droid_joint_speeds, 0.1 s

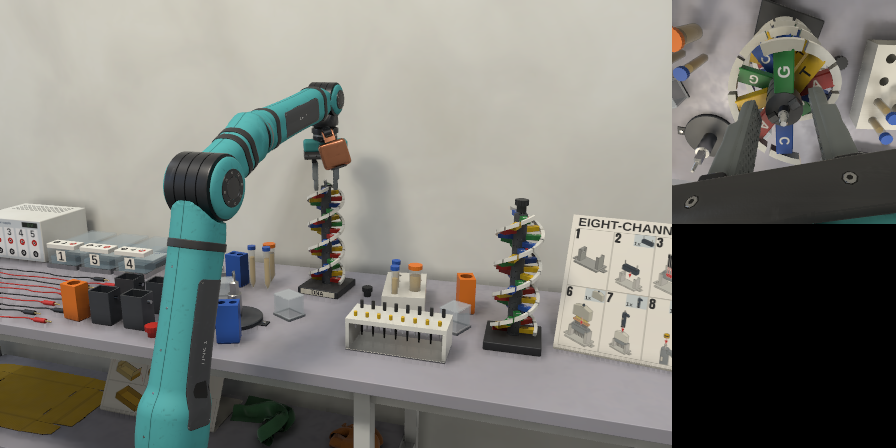R joints -13 13 69 1 97 152, 761 164 291, 2 2 -100, 66 -75 0, 39. Base. Camera -493 -777 590, 78 57 -25, 58 -81 -1

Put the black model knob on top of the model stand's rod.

[0.00, 0.00, -0.02, 0.00, 0.02, 0.00, 0.64, 0.000, 0.000, 0.00]
